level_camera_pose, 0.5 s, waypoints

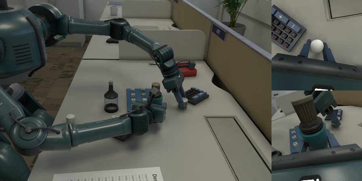R 88 473 828, 33 22 92, 94 1 -34, 53. L 203 496 892, 43 89 -16, -36 0 -93, 37. Base. Camera 528, 1 45 89, 100 -2 0
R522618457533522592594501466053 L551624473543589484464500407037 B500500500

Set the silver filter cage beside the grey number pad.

R522619457533522592594500466043 L551625473543589484465500406052
